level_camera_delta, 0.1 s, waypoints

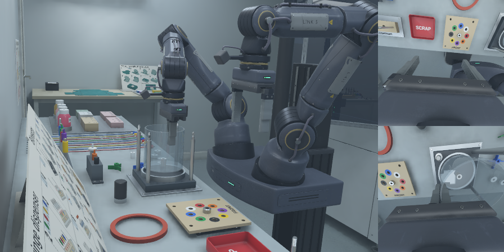R -42 272 1125, 0 100 0, -39 0 92, 3. L 147 150 847, 0 100 0, -39 0 92, 110. Base. Camera 432, 1 19 98, 100 -5 0

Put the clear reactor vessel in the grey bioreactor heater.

R500505500500501500497 L500500500500501500500
